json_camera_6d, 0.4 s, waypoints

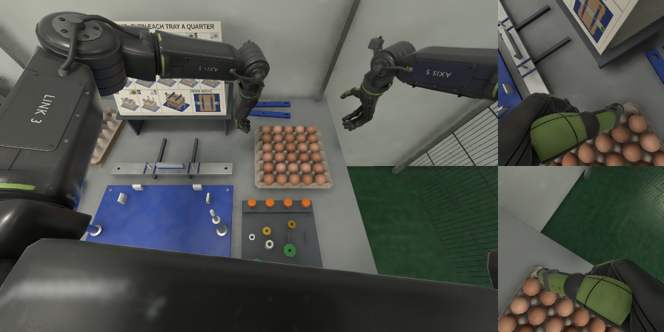R 298 -170 648, -56 26 78, 82 26 51, 23, tips 80 53 99, 21 91 126, 4 91 125, -12 90 122, -28 89 109. L 30 -161 648, 57 27 78, 82 -26 -51, 22, tips 78 -53 100, 21 -91 126, 4 -91 125, -12 -90 122, -28 -89 109. Base. Camera 1409, 0 -51 -86
{"right": {"position": [0.298, -0.170, 0.648], "rotation": [0.067, -0.930, 0.362, 0.824, 0.257, 0.505], "gripper": 0.023, "thumb": [0.080, 0.053, 0.099], "index": [0.021, 0.091, 0.126], "middle": [0.004, 0.091, 0.125], "ring": [-0.012, 0.090, 0.122], "little": [-0.028, 0.089, 0.109]}, "left": {"position": [0.030, -0.161, 0.648], "rotation": [-0.064, -0.927, 0.371, 0.822, -0.260, -0.507], "gripper": 0.022, "thumb": [0.078, -0.053, 0.100], "index": [0.021, -0.091, 0.126], "middle": [0.004, -0.091, 0.125], "ring": [-0.012, -0.090, 0.122], "little": [-0.028, -0.089, 0.109]}, "base": [0.000, 0.000, 0.000]}

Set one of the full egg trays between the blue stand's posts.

{"right": {"position": [0.298, -0.116, 0.742], "rotation": [0.070, -0.930, 0.362, 0.824, 0.258, 0.505], "gripper": 0.023, "thumb": [0.080, 0.053, 0.099], "index": [0.021, 0.090, 0.126], "middle": [0.004, 0.091, 0.125], "ring": [-0.013, 0.090, 0.122], "little": [-0.027, 0.091, 0.108]}, "left": {"position": [0.029, -0.105, 0.743], "rotation": [-0.064, -0.927, 0.370, 0.822, -0.260, -0.507], "gripper": 0.021, "thumb": [0.080, -0.053, 0.099], "index": [0.021, -0.090, 0.126], "middle": [0.004, -0.092, 0.125], "ring": [-0.012, -0.090, 0.122], "little": [-0.027, -0.090, 0.109]}, "base": [0.000, 0.000, 0.000]}
